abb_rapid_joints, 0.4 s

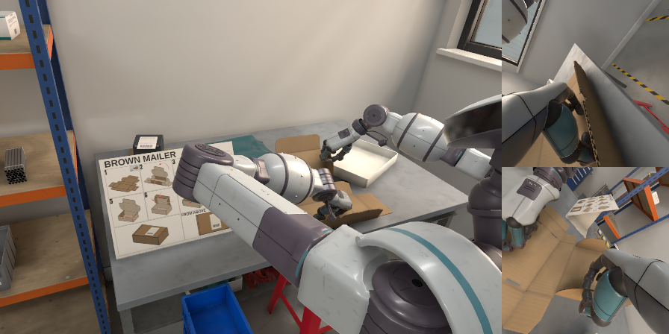R joints 95 47 -59 83 90 -62 -60, 875 -247 130, 36 -6 -93, 18 98 1, 0, tips 24 47 133, 30 64 135, 9 56 78. L joints 119 22 -113 103 53 -30 9, 700 -151 5, 40 0 -92, -5 100 -2, 26, tips 25 -26 133, 25 -91 135, 9 -54 92. Torso joints 417. Base. Camera -126 542 800, 79 -35 -51, -38 -92 6
T_ROB_R: MoveAbsJ [94.5,47.0,-58.5,83.1,90.4,-62.2,-60.1], vmax, fine, tool0;
T_ROB_R: g_MoveTo 0.0;
T_ROB_R: Set_thumb [24.0,46.8,133.3];
T_ROB_R: Set_index [30.0,64.4,135.3];
T_ROB_R: Set_middle [8.8,56.1,78.5];
T_ROB_L: MoveAbsJ [118.8,22.2,-112.8,102.8,53.1,-29.7,9.3], vmax, fine, tool0;
T_ROB_L: g_MoveTo 25.6;
T_ROB_L: Set_thumb [24.8,-26.3,132.9];
T_ROB_L: Set_index [24.6,-90.6,135.1];
T_ROB_L: Set_middle [8.9,-54.2,92.4];
Set_torso [417.2];
Set_base [0.0,0.0,0.0];

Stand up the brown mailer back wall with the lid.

T_ROB_R: MoveAbsJ [94.9,46.3,-58.8,81.9,90.0,-62.6,-59.9], vmax, fine, tool0;
T_ROB_R: Set_thumb [27.7,57.3,128.5];
T_ROB_R: Set_index [30.4,54.2,129.0];
T_ROB_R: Set_middle [8.7,55.6,78.6];
T_ROB_L: MoveAbsJ [118.1,21.2,-113.6,101.7,52.6,-30.4,9.3], vmax, fine, tool0;
T_ROB_L: g_MoveTo 34.5;
T_ROB_L: Set_thumb [26.2,-23.5,133.5];
T_ROB_L: Set_index [22.6,-103.2,140.1];
T_ROB_L: Set_middle [8.9,-54.2,92.5];
Set_base [0.1,-0.1,0.0];
